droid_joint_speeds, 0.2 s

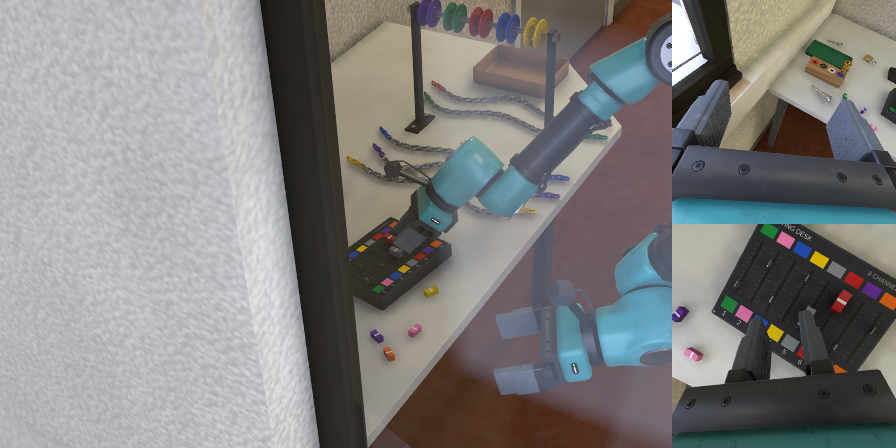R joints -9 66 76 -83 10 -116, 885 -41 92, 61 21 -77, 32 -95 0, 30. L joints 8 20 130 12 -52 154, 589 407 286, 94 22 -26, 23 -97 0, 94. Camera 344 1429 1261, 34 -74 -58, -93 -36 -8

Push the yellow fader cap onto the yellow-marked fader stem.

[0.01, -0.08, 0.25, 0.10, -0.45, -0.58, 0.69, 0.00, 0.00, 0.00, 0.00, 0.00, 0.00, 0.00]
